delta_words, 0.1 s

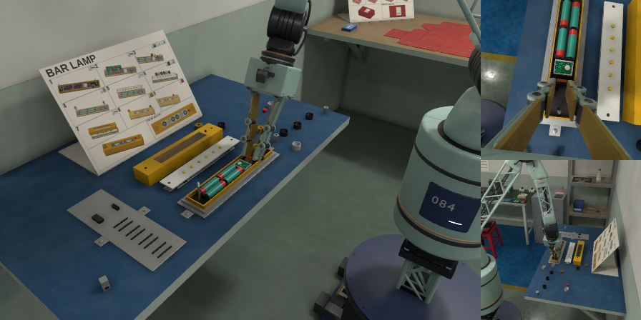R 37 585 877, -24 92 -31, -80 0 60, 23. Base. Camera 1408, 0 58 82, 100 0 0

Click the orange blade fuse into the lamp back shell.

R up 7 open 10 B500500500
